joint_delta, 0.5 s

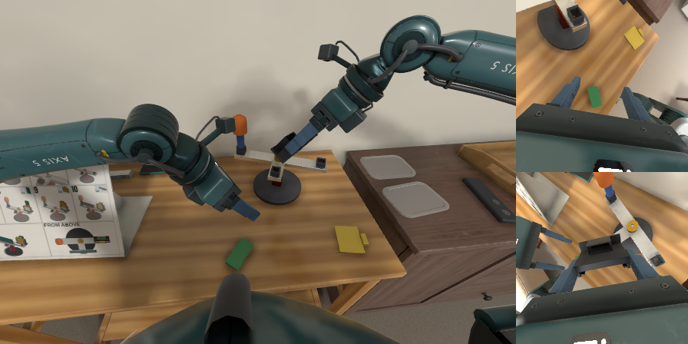R joints 109 57 -94 113 -70 64 9, 450 -134 253, 21 51 -84, 75 -64 -20, 84. L joints 89 38 -86 124 -94 62 26, 371 -2 169, 12 -52 -85, -89 -43 14, 75. Torso joints 354. Base. Head -6 43. Camera 112 -8 488, 73 -7 -68, -10 -100 0

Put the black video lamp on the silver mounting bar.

R570417406386464627819490 L504340381439484686818487 B500500500 E501500
